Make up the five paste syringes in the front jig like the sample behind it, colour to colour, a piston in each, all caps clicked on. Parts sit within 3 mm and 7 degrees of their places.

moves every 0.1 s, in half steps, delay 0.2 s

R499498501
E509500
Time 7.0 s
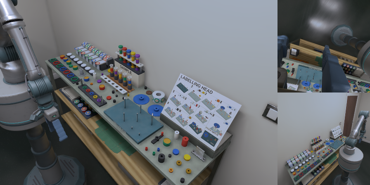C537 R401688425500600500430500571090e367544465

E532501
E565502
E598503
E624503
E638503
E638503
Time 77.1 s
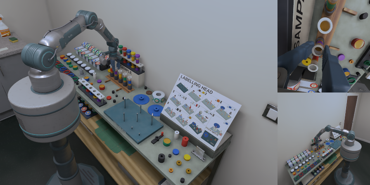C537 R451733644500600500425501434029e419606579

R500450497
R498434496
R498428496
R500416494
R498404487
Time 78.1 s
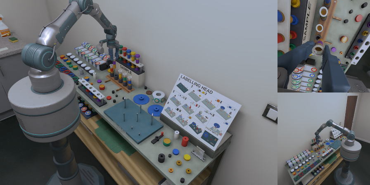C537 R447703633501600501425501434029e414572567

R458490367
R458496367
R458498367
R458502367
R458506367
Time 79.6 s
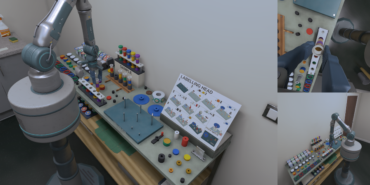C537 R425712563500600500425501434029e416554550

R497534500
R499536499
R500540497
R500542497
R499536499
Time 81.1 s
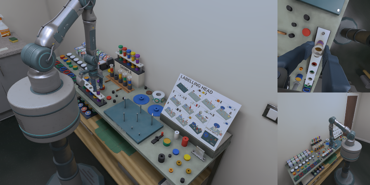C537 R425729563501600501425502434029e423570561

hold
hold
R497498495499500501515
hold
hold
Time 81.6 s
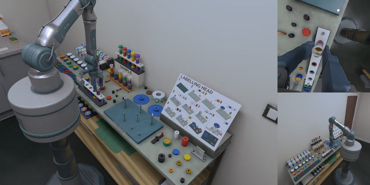C537 R425729563501600501425502434029e423570561

hold
R500496500
hold
R499482499
R497454495
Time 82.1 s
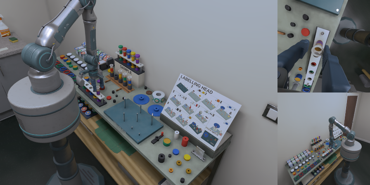C537 R425729563500600500425501434044e423570561

R497428497
R502410504
R518418532
R538442568
R556468603
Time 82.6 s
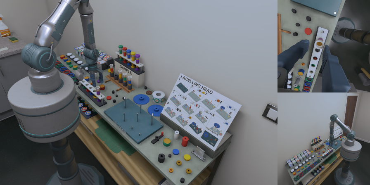C537 R425713564500600501425501434044e415554550

R564486621
R566498625
R564506624
R566510622
R566516622
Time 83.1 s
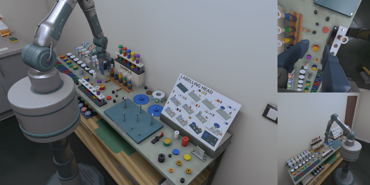C537 R442708596500600500425500434044e417561557

R565526619
R564538615
R551548593
R531556559
R513546525
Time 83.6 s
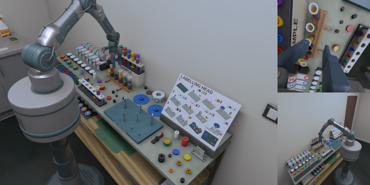C537 R459716627499600499425499434044e423585570

R503522505
hold
hold
hold
hold
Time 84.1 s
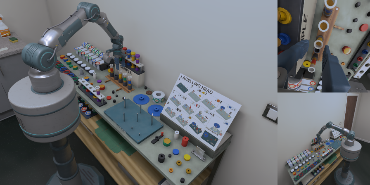C537 R460722631500600500425500434044e424592572

R501516496
R501532496
R501544496
R501544499
R501532499
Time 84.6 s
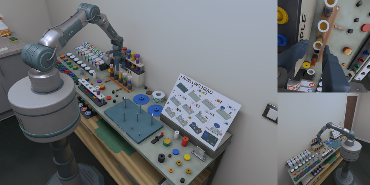C537 R461727631500600500425500434044e425597573

R503516500
hold
hold
hold
R500498497500500500460
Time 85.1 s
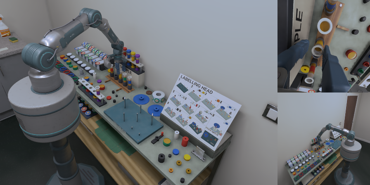C537 R461733631500600500425500434044e426601574

R500498497500500500460
R500498497500500500460
R500496497500500500490
R500496497500500500490
R500496497501500499490
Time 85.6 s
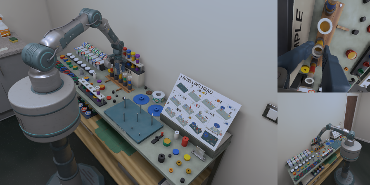C537 R461733631500600500425500434029e426601574

R500484497
R499460499
R500440497
R498430496
R498418496
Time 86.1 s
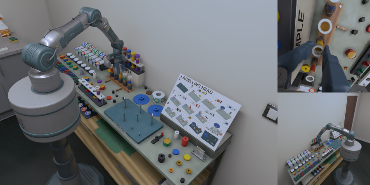C537 R461727632501600501425501434029e425595573

R497404495
R483406474
R460424443499500501500
R435446413
R420466397
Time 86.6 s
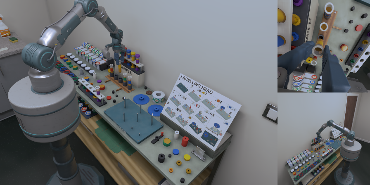C537 R457705626501600501425501434029e420575566

R414480389
R414490386
R414498386
R412504385
R414512386
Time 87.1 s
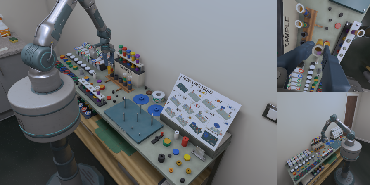C537 R435700598501600501425502434029e410555554

R418522390
R434536412
R460548446
R481542473
R494520489
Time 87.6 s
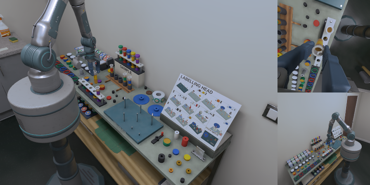C537 R417707575501600501425501434029e406552554

hold
hold
hold
R500510497
R498522496
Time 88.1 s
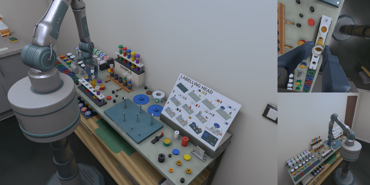C537 R416711573500600500425500434029e407554556

R498532496
R500536497
R500540497
R500542497
R500536497
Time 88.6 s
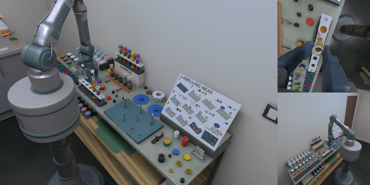C537 R416719573500600500425500434029e410562562

R500528497
R500524497
R500522497
R498522496
R500522497
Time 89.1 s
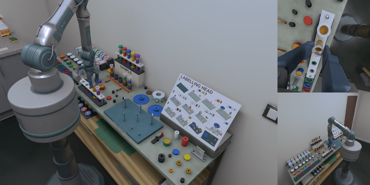C537 R416727573500600501425501434029e412569566

R500516497
R500512497
R498504496
R498496496
R498494496
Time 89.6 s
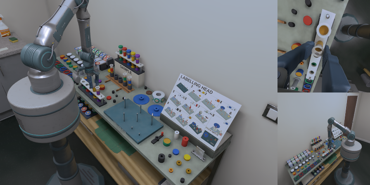C537 R416729573501600501425502434029e412570567

hold
hold
hold
R498496496499500501515
hold
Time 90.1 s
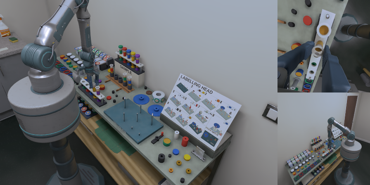C537 R416729573501600501425501434029e412570567

hold
hold
R501494499
R500470497
R498440496
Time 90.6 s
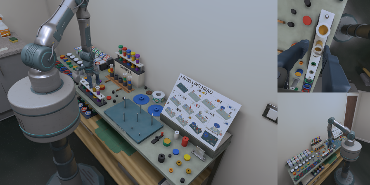C537 R416728573500600500425500434044e412569566

R503416497
R514410502
R548430521
R585456543500500500500
R612478557
